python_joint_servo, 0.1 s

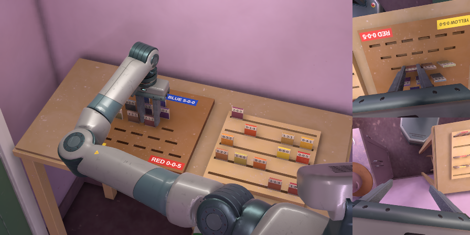R joints 103 11 -85 70 -81 102 -120, 681 -21 241, 0 0 -100, 0 100 0, 128. L joints -30 78 43 95 80 -102 13, 387 718 64, 0 0 -100, -28 96 0, 37. Torso joints 634. Base. Camera -500 -86 1316, 54 43 -72, 59 -81 -3
right.servo_j([1.798, 0.198, -1.477, 1.218, -1.407, 1.775, -2.093])
right.gripper.move(0.128)
left.servo_j([-0.528, 1.360, 0.744, 1.653, 1.402, -1.788, 0.226])
left.gripper.move(0.037)
torso.move(0.634)
base.move(0.000, 0.000, 0.000)

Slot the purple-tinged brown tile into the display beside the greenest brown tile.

left.servo_j([-0.528, 1.362, 0.741, 1.650, 1.404, -1.785, 0.225])
left.gripper.move(0.047)
